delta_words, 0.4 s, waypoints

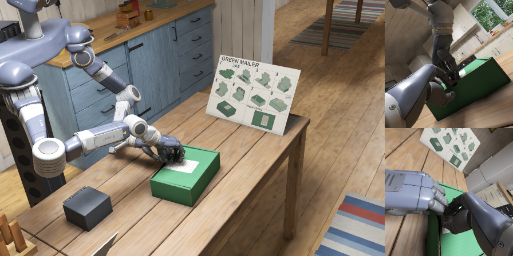R -131 867 1251, 9 100 -1, 82 -7 58, 17, tips 18 32 124, 21 64 125, 4 65 125, -13 65 121, -28 67 109. L -158 884 1285, 68 65 -35, -57 76 30, 15, tips 15 -32 124, 21 -62 125, 9 -61 125, -13 -63 121, -28 -65 109. Base. Camera 959, -3 50 86, 100 6 0

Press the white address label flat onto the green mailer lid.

R right 14 down 3 near 20 tipaway 0 open 9t498491502i500501500r500501500l500500500 L left 2 down 14 near 4 tipleft 2 close 14t500500501i500499501m496519493r500500500l500501500
